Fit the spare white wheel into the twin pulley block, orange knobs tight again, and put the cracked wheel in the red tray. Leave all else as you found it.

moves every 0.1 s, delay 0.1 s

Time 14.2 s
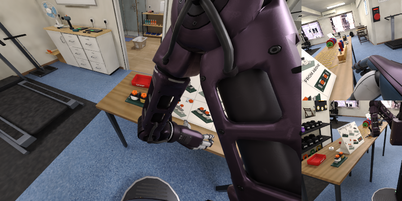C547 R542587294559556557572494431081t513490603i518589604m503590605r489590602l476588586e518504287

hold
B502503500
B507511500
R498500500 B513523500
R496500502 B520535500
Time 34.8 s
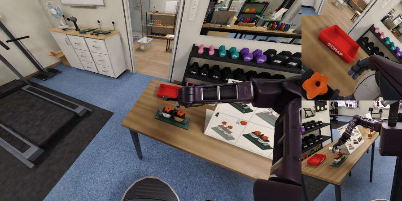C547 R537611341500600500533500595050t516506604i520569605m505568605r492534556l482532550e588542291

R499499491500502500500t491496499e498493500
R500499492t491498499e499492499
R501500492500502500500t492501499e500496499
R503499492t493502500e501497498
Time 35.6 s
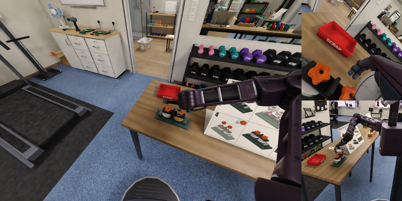C547 R539611336500600501538500593051t510504604i520569605m505568605r492534556l482532550e587538291

R507500497499502500500t497508500e504497496
R508499498500502499500t498508500
R508499499501502499500t498509500
R508499501500502500500t499510499
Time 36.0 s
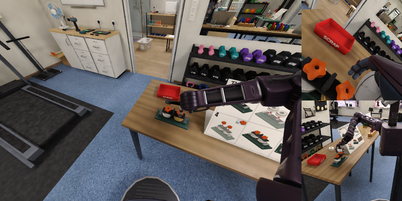C547 R541611335500600500540500592050t510506604i520569605m505568605r492534556l482532550e588537290

R507499503500502500500t500510499
R507499504500503500500t501510499
R506499505t503511500
R505499506500502499500t504511500
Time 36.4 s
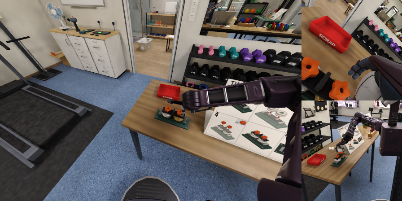C547 R544611335499600500543500590048t507507604i520569605m505568605r492534556l482532550e590537289

R504499507500502499500t505511500
R502499509501503500500t507510500
R501499509501503500500t508509500
R499499509t510507500
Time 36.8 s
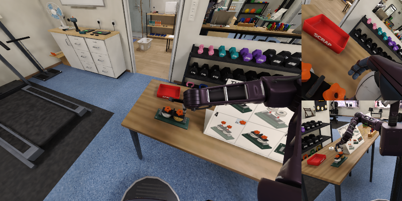C547 R545611338500600500546500589042t507513604i520569605m505568605r492534556l482532550e589537289

R497499508500502500500t511505500
R495499507500503500500t511502500
R494500506500503500500t511497501
R493500505t509493501
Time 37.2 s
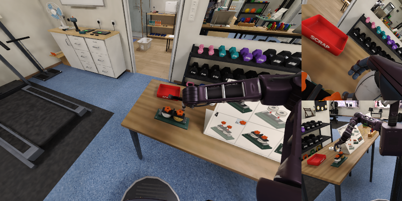C547 R545610340500600500548500588034t513522603i520569605m505568605r492534556l482532550e587537290

R492500503500502500500t507490501
R492500501500503500500t505488501
R493500500t502486501
R492500499501502499500t500486501
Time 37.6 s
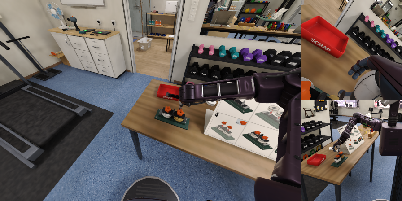C547 R543610342499600500551501586038t520518604i520569605m505568605r492534556l482532550e585537292

R492500497500502499500t497486501e491495505
R493500496500502500500t495487500e489492505
R494500495500502500500t494488500e490491504
R494500494500502500500t493490499e493494503
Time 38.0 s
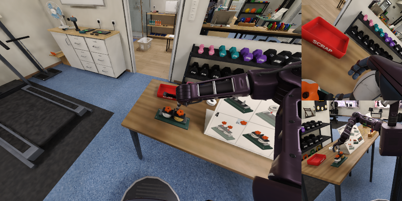C547 R541610341500600500553500585047t520509605i520569605m505568605r492534556l482532550e582535293

R495500493500502499500t491492499
R496499492500502499500t491495499
R497499492500502500500t491497500e496495501
R498499492500502500500t492500500e496492500
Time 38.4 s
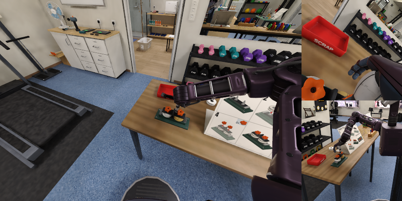C547 R539610339500600500556500583053t515503604i520569605m505568605r492534556l482532550e580533294

R500499492500502500500t493501500e495492500
R501500491500502500500t494503500e498493499
R503499492500502500500t494504499
R499499490t495505499
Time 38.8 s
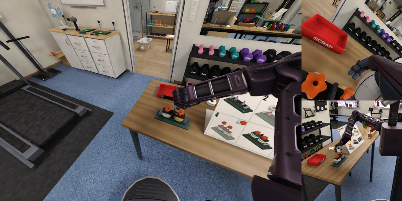C547 R539610336499600500558500581052t512504605i520569605m505568605r492534556l482532550e579531294

R492499486t495506499e490490502
R492498486t500502500i500498500m500498500e487488502
R497498490500500499500t504507500i500494499m500494499r500500498l500501499e495491499
R502499494t505512499i499491499m500491498l501500498e503496497
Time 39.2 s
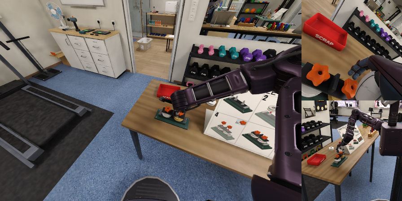C547 R537610332500600500559500581045t510509604i520566605m505566605r492534556l482533549e576527295

Rt503503500i500499500m500499500r500499500l500500501
R501500499t501505500i500499501m500498500r500500499l500500501
Rt500497501i500503501m500502501r500500501
hold
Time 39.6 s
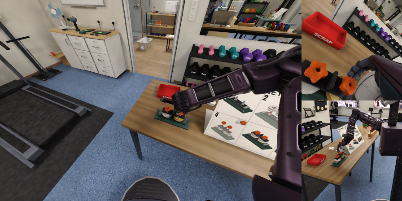C547 R538610331500600500559500581035t513516604i520564606m506564605r492534554l482533550e576527294

R499499499500503500500i500502500
R499500499500515500500e482491506
R500500500500527500500t500505500i500493500m500493500e467484510
R499499500501525499500i500489500m500489500
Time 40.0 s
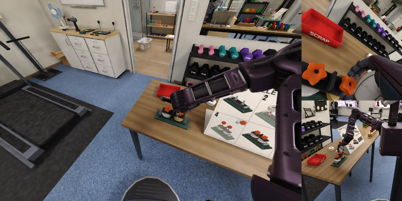C547 R538610331500600500573500569037t512514605i520564606m506564606r492534555l482533550e570524296

R499499500501514499500t500505500i500494500m500494500
R500500499500505500500t500505500i500499499m500499499
R499499498499497500500t501504499i500496499m499496498e500497498
R499499498500477500500t501510498i499493499m499493498r500500498l500500499e510495492
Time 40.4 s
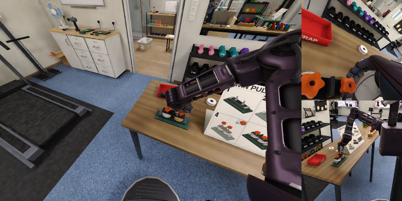C547 R538610332500600500580500560030t512518605i520560605m506561606r492534555l482533550e567523297

R499500499500456500500t501511498i499492499m499492498l501500498e534499483
R499499498500444501500t500510498r500500497e558518475
R498500498500441501500t500512497i499492498m500493498l501500498e568535468
R498500498500440501500t500513497i499491498m500492498r500500498l500500498e565541462
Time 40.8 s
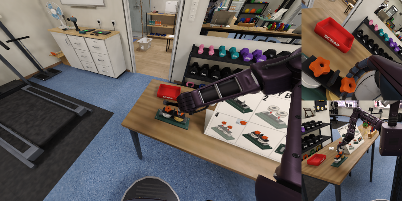C547 R538610332500600499524501597028t513518604i520559606m505560606r492534553l483533548e585528289

R499499498500441500500t500515496m500491497r500500498e554540461
R499499498501446500500r500500498l500500498e537525468
R499500498501453501500r500500498
R499499499501461501500t500514497r500500498l500501498
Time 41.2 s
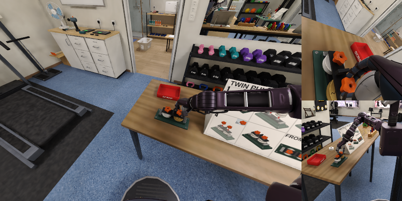C547 R538610331501600499453501588028t513519604i520559606m505560606r492534550l482533545e600538277

R499497500501475501500
R499496501501488501500e500496498
R499497500500496500500t500513497i499493498m501493498r500501499l500501499e502501498
Rt500516496i499492498m501493498
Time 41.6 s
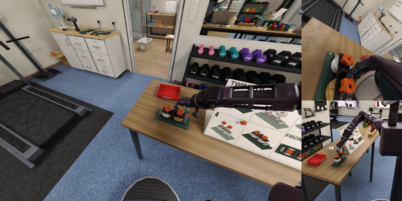C547 R538610331500600500433500574028t513518605i520558606m505559606r492534549l482534544e600535277

Rl500501499
Rr499501499
Rt499514497i499493498
R499498500t500506499i499497499m500497499r500500499
R499500500t500499500i500501500m500501500r501499501e502504499
Rt500497500i500503500m500503500e504508498
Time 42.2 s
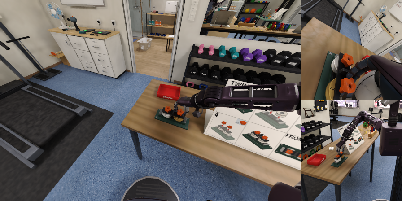C547 R538610332500600500433500574029t513517605i520558606m506559606r492535547l482535543e600536277

Rt500496500i500505500m500505500
R499501498500511500500t500495500i500508500m500506500r500500502l500499502e505513497
R499501498499526499500t500497500i500506500e506525498
R499500499500539500500t499500500i500507500m499502499r499500504l500498505
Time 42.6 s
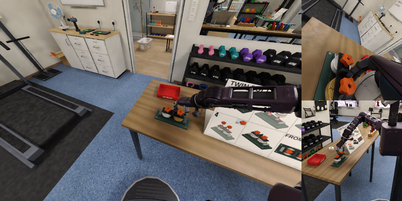C547 R538610331500600500440500580038t513512605i520562605m506565606r492534549l482534544e602541276

R499500501501548500500l500500503
R498499501501554500500t500501500l500500503
R497500500500558500500i500499500r500500502e469490535
R498500499500560499500e452471542
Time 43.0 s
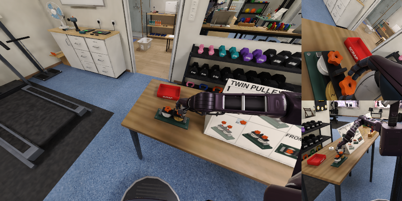C547 R538610332499600500503500600041t512513605i520568605m505566605r492534553l482534548e596544284

R498500500500559498500i500498500r500500502l500500501e439454541
R500499500500559498500t500502500i500497500m500498500r500500502l501499502e431451533
R501498500500560498500t500505500i500498500r500500501l501499501e431458525
R501498499500557498500t500504500i500496500m500497500r500500501e440472517
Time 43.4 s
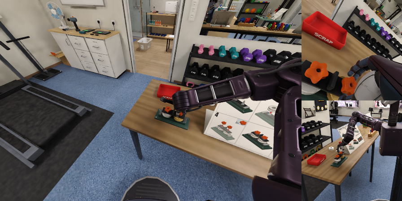C547 R538610332499600500574501567039t513514605i520565605m505565605r492534555l482533550e571528297

R500498499500541499500t500505500m500495500e458484510
Rt500505499i500496500m500497500r500500499e476489503
R500499499500487499500t500503500i500496500m500497500r499500500e489483495
R500499498500461499500t500499500i500495500m500501500r500500501
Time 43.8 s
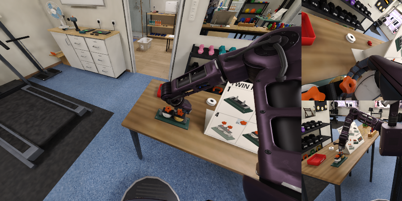C547 R539610332499600500596501528031t513518605i520561605m505562605r492534555l482533550e560521299

R499499498500445500500i500495500m500501500r500500501e531493485
R499500497499441501500t499505499i500498499m500498499e558513481
R499500498500440501500t499511498i499495499m500495499r500500498l500500499e573531475
R499500498500441501500t500517496i499492498m500492498l500500498e576542467
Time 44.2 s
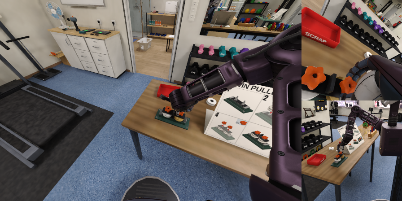C547 R539610332500600499553501585031t514517605i520560606m505561605r492534556l482533550e578524292

R499500499501441500500i499491498r500500497l501500498e568545462
R499500499501442500500l501500498e553540462
R500500499501446500500i499491498m500493498r500500498l501500498
R500500499500452501500r500500498l500500498
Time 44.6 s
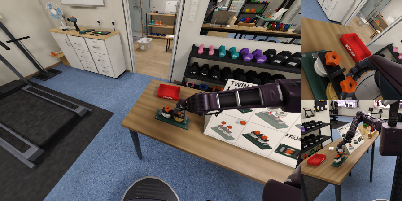C547 R538610331501600499476501597029t513519604i520559605m505561605r492534553l483533547e598538279

R499499500500460501500r500500498l500500498e503489492
R499497501501474501500
R500497502502488501500t502515496r500500498l500501498
R500497501501496501500
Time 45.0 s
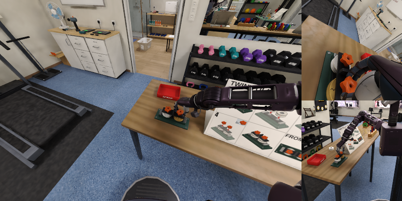C547 R538610331500600500434500575028t512519604i520559605m505560605r492533551l482533545e599534277

hold
Rr500501498l500501499
R499500499
hold
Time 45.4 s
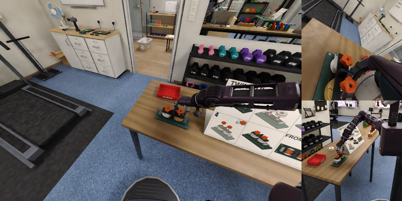C547 R538609332499600500433499574028t513519604i520559605m505560605r492534548l482534543e599534277

R499496500500502499500e502503498
R500490503500505499500e504504496
R502489508500510500500t503515496r500501499l500501499e504506497
R504493513500514500500e503509500
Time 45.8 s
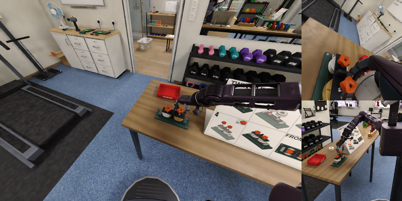C547 R539606333500600500438500579028t513519604i520559605m505560605r492535548l482535543e600535276

R505497516500518500500e501510503
R506498517500520500500
R506498516501520500500
R505499516501519500500
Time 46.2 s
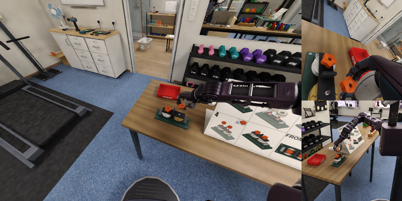C547 R542605340500600500461500592028t514519604i520559605m505560605r492535547l482536542e599538278

R505499516501519500500
R506500516500519499500
R506501516500520499500
R504503515500520500500
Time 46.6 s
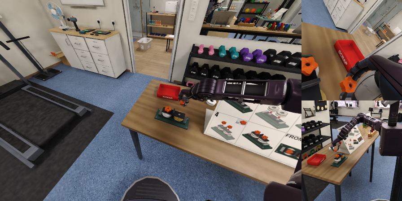C547 R544606347500600500486500599028t514519604i520559605m505560605r492535547l482536542e596539282

R503505512501520500500
R503507510501519499500
R502510507500519499500
R501513505500519500500
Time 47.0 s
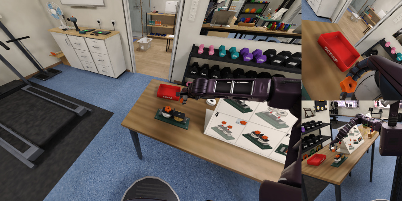C547 R546609351500600500514500599028t514519604i520559605m505560605r492535547l482536542e592541287

R500515502501519500500
R500516500501519500500e488507512
R499517499500520500500e484504514
R499518499500519499500e483504514
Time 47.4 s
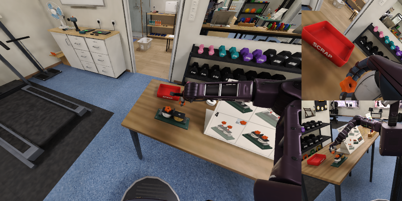C547 R546616352500600501540499592028t514519604i520559605m505560605r492535547l482536542e587544292

R499519499500516499500
R499520499500510500500t501515497r499501500
R499521499500505500500
R499519499
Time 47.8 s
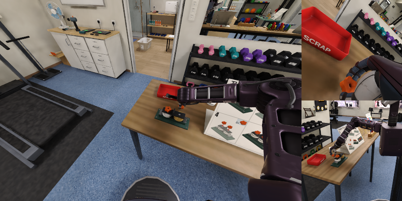C547 R546624352500600501554500584028t514519604i520559605m505560605r491536547l482536542e582549296

R499513499
R499506499
Rt500507499i499496499m500497499
Rt500499500i500501500m500501500
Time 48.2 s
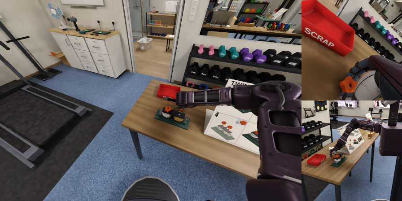C547 R547627352500600501555499584029t513518605i520559605m505560605r491536547l482536542e582551297

Rt500498500i500503500m500502500
Rt500496500i500504500m500504500
Rt500492500i500509500m500508500r500499502l500499502
Ri500507500r500498503l500499503
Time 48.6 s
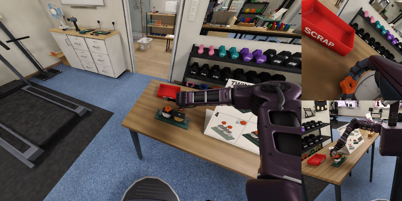C547 R547627352500600501555499584038t513514605i520564605m505565605r491536548l482535543e582551296

Rt500496500m500504500r500498505l501498505
Rr500500504l500499502
Rr500500502l501498503
Rt499500500r500500502l501499502
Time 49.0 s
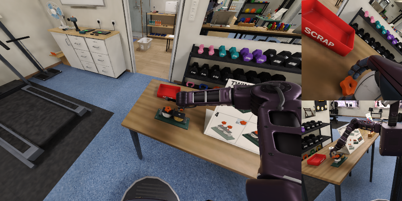C547 R547627352500600501555499584046t513510605i520569605m505569605r491534552l482533547e582551296

Rl501499502
Rr500500502
Rr500500502l500500501
R499497499l500500501
R499491499
R499483499
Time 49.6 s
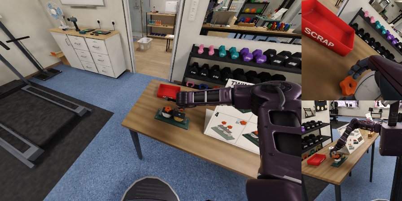C547 R546626352500600501555499584047t512510605i520569605m505569605r491534555l482532549e582550296

R499476499500501500500
R499470499500502500500
R498461499500504500500e497469497
R495455497500506500500e492460497
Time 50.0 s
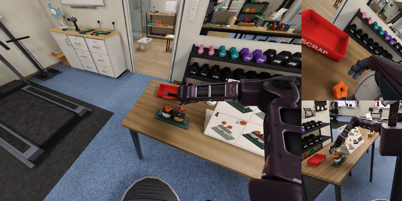C547 R546615352500600501557499582047t512510605i520569605m505569605r491534555l482532550e582542295

R484458491499507500500e481456500
R471467484499508500500e470455503
R461481478499508499500e457458507
R457494475500507499500e452468509
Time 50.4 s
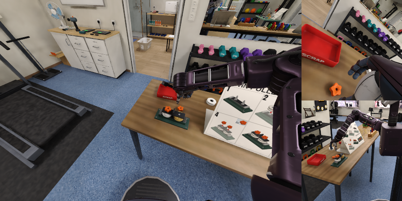C547 R537601347500600501565500576047t512510605i520569605m505569605r491534555l482532550e572525296

R457504474500507499500e452479510
R463510478499507500500e459492510
R478515486499505500500
R491519494t500501500i500499500
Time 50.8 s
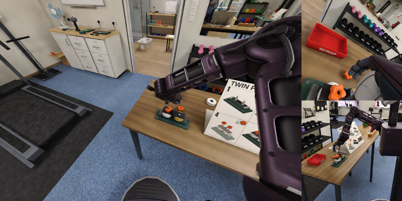C547 R523605338500600500571500570047t512510605i520569605m505569605r491534555l482532550e556521300

R498519499t501506500i499497500m500497500r500500499l500501500
R499516500t500501500i500499500m500500501r501500500
R499509499t500507500i500497500m500497500r500500499
Rt500499500i501500500m500499500r500500501
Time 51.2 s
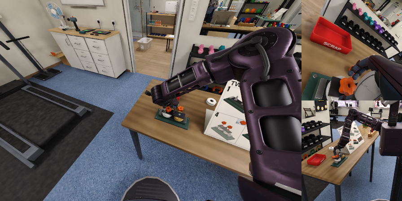C547 R523611338500600500572500570042t513513605i520567605m505568605r492534555l482533550e554525302

Ri500500499
Rt500506500i500493500m500493500
Rt500502500i500498500m500498500
Rt500507499i499497500m500498499r500500499
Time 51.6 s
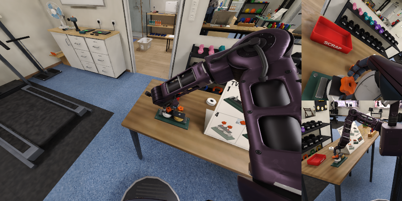C547 R523611338500600500572500570033t513517605i520562605m505563605r492534556l482533550e554525302

Rt500505500i500495500m500495500r500500499
Ri500495500m500495500r500499500
Rt500499500i500498500
Rt500505498m500499499
Rt501512497i499496499m500497499r500500498l500500498
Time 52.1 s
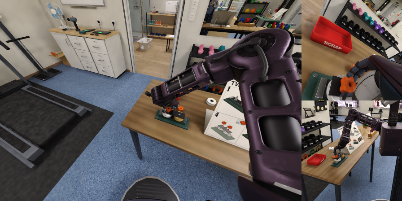C547 R523611338500600500572500570030t513518604i520561605m505561605r492533556l482533550e554525302

Rt501517496i499494499m500495498
Rr500500497l501500498
Ri499492499m500493498l501501498
Ri499492498r500500498
Rr500500498l500500498
Rr500500498l500500498
